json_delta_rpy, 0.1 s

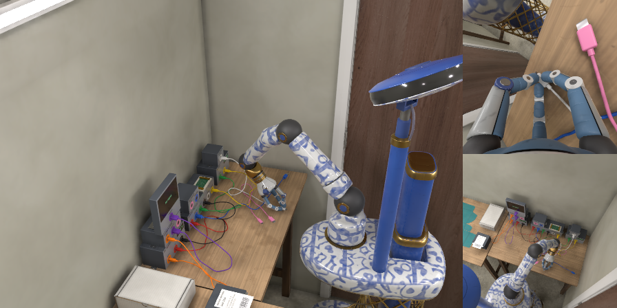R 332 -190 858, -63 17 -76, 73 -20 -65, 9, tips 0 -10 145, 12 4 146, -13 6 146. Base. Camera 140 1453 2189, 20 -82 -54, -98 -21 -4

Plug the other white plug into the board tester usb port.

{"arm": {"grip": 0.00}}
